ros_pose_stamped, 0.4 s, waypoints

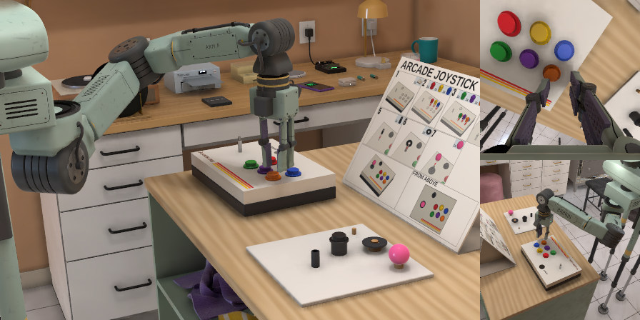R 658 -77 104, 0 -1 -100, 47 -89 1, 32. Base. Camera -42 -1439 602, 39 87 -31, 90 -43 -5
pose: {position: {x: 0.6580, y: -0.0768, z: 0.1044}, orientation: {x: 0.971, y: 0.240, z: -0.001, w: 0.003}}
gripper: {position: 0.0320}
base: {forward: 0.0000, left: 0.0000, turn_left: 0.000}

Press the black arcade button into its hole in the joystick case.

pose: {position: {x: 0.6461, y: -0.2431, z: 0.1074}, orientation: {x: 0.971, y: 0.239, z: -0.001, w: 0.000}}
gripper: {position: 0.0372}
